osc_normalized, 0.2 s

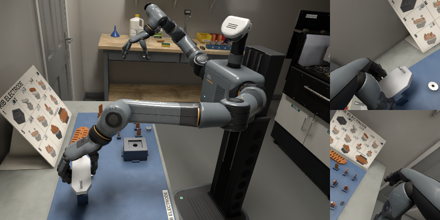R 455 -280 305, 0 0 -100, 95 -31 0, 96, tips 17 -13 122, 29 106 123, 6 107 125, -18 107 121. L 770 334 128, 0 0 -100, -100 7 0, 48, tips 17 -12 124, 26 -76 125, 6 -77 125, -15 -76 121. Base. Camera 769 945 650, -34 -82 -45, -94 34 9

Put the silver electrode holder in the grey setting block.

[0.000, 0.000, 0.000, 0.000, 0.000, 0.000, -1.00, 0.000, 0.000, 0.000, 0.000, 0.000, 0.000, 0.000, 0.000, 0.000, 0.000, 0.000, 0.000, -0.051, -0.038, 0.072, 0.000, 0.000, 0.000, 0.31, 0.000, 0.000, 0.000, 0.000, 0.000, 0.000, 0.000, 0.000, 0.000, 0.000, 0.000, 0.000, 0.000, 0.000, 0.000]
